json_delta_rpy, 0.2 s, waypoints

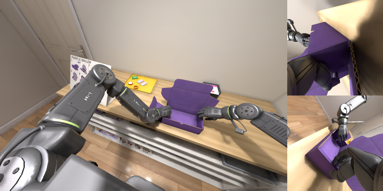R 547 -189 75, 29 2 -96, 3 100 3, 18, tips 10 27 103, 18 57 104, 3 58 104, -10 59 102, -24 60 92. L 568 36 39, 89 11 -45, -12 99 0, 0, tips 13 -31 91, 16 -42 92, 5 -38 52, -8 -36 47, -18 -35 43. Base. Camera 128 29 566, 67 26 -70, 37 -93 0

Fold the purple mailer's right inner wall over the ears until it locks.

{"right": {"position": {"x": -8.1, "y": -11.7, "z": 14.6}, "rotation": {"roll": -0.7, "pitch": 15.9, "yaw": 0.9}, "grip": 0.25, "thumb": {"thumb_x": 1.0, "thumb_y": -2.9, "thumb_z": 1.0}, "index": {"index_x": 0.0, "index_y": -1.2, "index_z": 0.7}, "middle": {"middle_x": 0.0, "middle_y": -0.4, "middle_z": 0.7}, "ring": {"ring_x": 0.0, "ring_y": -0.1, "ring_z": 0.0}, "little": {"little_x": 0.0, "little_y": 1.9, "little_z": -1.0}}, "left": {"position": {"x": 0.9, "y": 0.9, "z": -4.7}, "rotation": {"roll": 0.1, "pitch": -1.3, "yaw": 0.0}, "thumb": {"thumb_x": 4.5, "thumb_y": -19.9, "thumb_z": -14.0}, "index": {"index_x": 5.2, "index_y": 18.3, "index_z": -16.4}, "middle": {"middle_x": -0.1, "middle_y": 0.0, "middle_z": -0.1}, "ring": {"ring_x": -0.1, "ring_y": -0.1, "ring_z": -0.2}, "little": {"little_x": 0.3, "little_y": 0.0, "little_z": -0.1}}}
